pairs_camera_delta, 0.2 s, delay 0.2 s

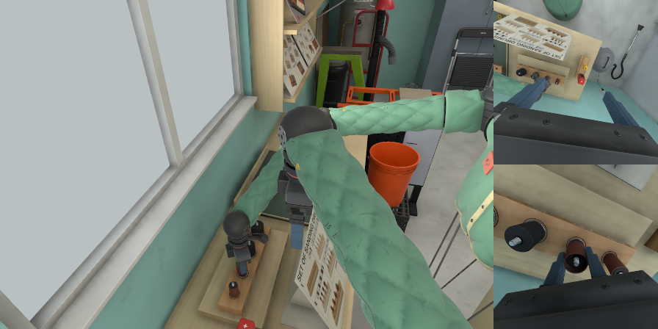R -18 359 1108, 6 81 59, 28 55 -79, 37. L 111 114 637, 7 81 59, -26 58 -77, 110. Base. Camera 1058, -6 -80 -59

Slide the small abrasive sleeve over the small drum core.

R: position x=+1 y=+8 z=+6 rotation rx=+0.8 ry=+7.1 rz=+5.4 grip=-6 | L: position x=+0 y=+0 z=+0 | base forward=+0 left=+0 turn_left=+0.0
